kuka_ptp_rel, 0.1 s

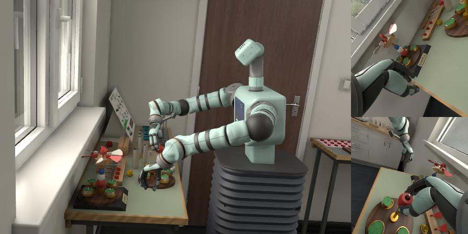R joints 70 31 -54 91 104 -72 29, 467 64 162, -32 19 -93, 49 87 1, 29, tips 13 16 105, 20 57 105, 5 58 105. L joints 61 92 -74 105 97 -33 13, 499 377 113, 0 0 -100, -91 42 0, 19, tips 13 -24 105, 20 -55 105, 5 -55 105. Torso joints 240. Base. Camera 532 1634 689, -8 -97 -23, -99 6 9

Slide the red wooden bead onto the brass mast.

R: PTP_REL {A1 -1.25, A2 -0.49, A3 -0.27, A4 -0.65, A5 -1.04, A6 0.82, A7 -1.30}
R: GRIP(14.6)
L: GRIP(18.9)
